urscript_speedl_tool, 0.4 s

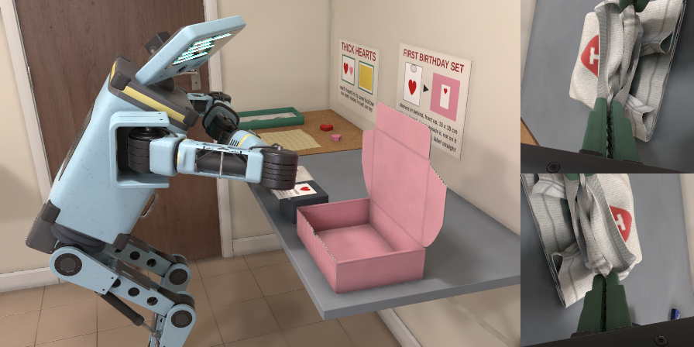R 34 616 1501, 71 62 33, 61 -78 15, 2. L 7 615 1610, 79 61 -9, -62 77 -15, 4. Base. Camera 672, -1 37 93, 100 4 0

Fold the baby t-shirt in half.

speedl(in_tool([0.002, -0.020, 0.002, -0.22, 0.00, -0.04]), a=5) # right
rq_move(255) # right
speedl(in_tool([0.000, 0.020, 0.003, 0.21, 0.00, 0.05]), a=5) # left
rq_move(252) # left
set_base([0.000, 0.000, 0.000])
